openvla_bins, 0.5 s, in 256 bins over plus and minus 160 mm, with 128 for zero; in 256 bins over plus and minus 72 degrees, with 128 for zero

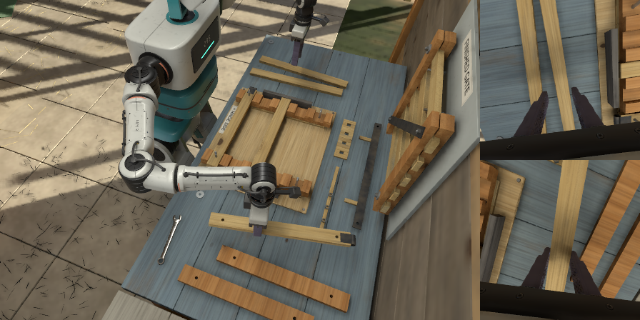R 55 196 1006, 0 59 81, -15 80 -58, 39. L 238 -427 1412, 0 59 81, -36 75 -55, 48. Base. Camera 1023, 0 -58 -81

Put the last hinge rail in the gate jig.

165 58 157 128 98 85 56 128 128 128 128 128 128 96 128 128 128
